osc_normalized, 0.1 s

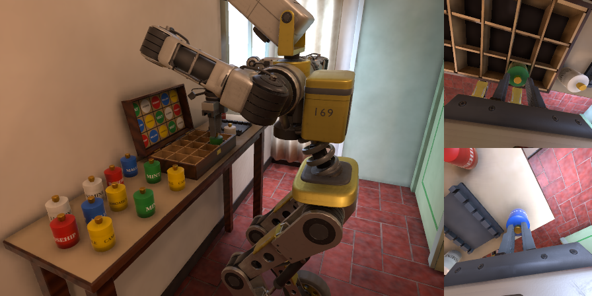R 326 -501 82, 0 0 -100, -35 -94 0, 15. L 320 -70 90, 0 0 -100, -1 -100 0, 34. Base. Camera -134 808 436, 41 -83 -39, -90 -43 -3

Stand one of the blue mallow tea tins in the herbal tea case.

[0.022, 0.086, 0.052, 0.000, 0.000, 0.000, 1.00, -0.001, 0.077, 0.084, 0.000, 0.000, 0.000, 0.38, 0.000, 0.000, 0.000]
